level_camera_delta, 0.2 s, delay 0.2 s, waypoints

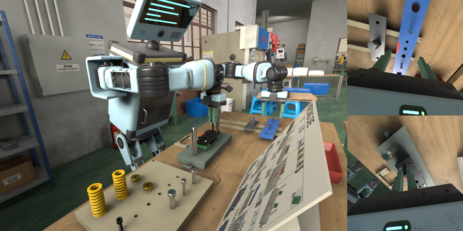R 164 252 752, 0 100 -1, 56 -1 -83, 11. L 498 280 874, 0 100 0, 81 0 -59, 72. Base. Camera 377, -2 28 96, 100 6 0

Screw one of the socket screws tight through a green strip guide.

R500510500500502500489 L499499500501500499500 B500500500
